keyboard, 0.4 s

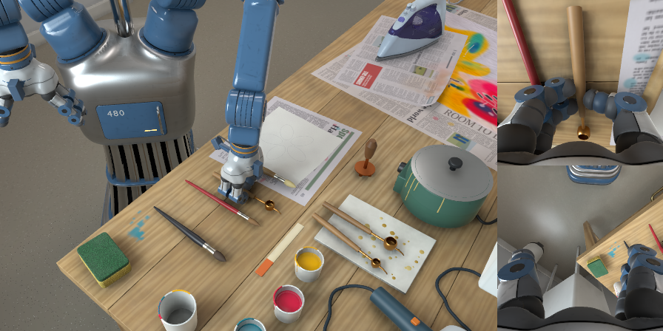R -392 518 633, 0 100 0, 99 0 12, 115, tips 0 -72 116, 15 70 117, -15 70 117. L -14 735 637, -4 100 -7, 62 8 78, 6, tips 0 15 105, 15 -14 110, -15 -13 110. Camera 747, 0 72 70, 100 0 0

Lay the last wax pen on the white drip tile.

L> r1 x6 thumb 0 -14 -9 index 0 7 -9 middle 0 6 -10
